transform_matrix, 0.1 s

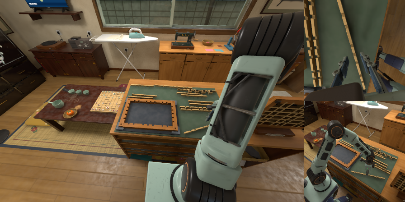R 396 -233 76, 0 0 -100, -93 -36 0, 42. Base. Head 5 48. Camera -1 142 695, 67 6 -74, 9 -100 0
matrix: 0.364 -0.931 0.003 0.396 -0.931 -0.364 0.004 -0.233 -0.003 -0.004 -1.000 0.076; gripper: 0.042
base: 0.000 0.000 0.000
head: 0.087 0.833

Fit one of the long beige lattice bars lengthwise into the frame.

matrix: 0.364 -0.931 0.004 0.396 -0.931 -0.364 0.004 -0.233 -0.002 -0.005 -1.000 0.077; gripper: 0.020
head: 0.088 0.833
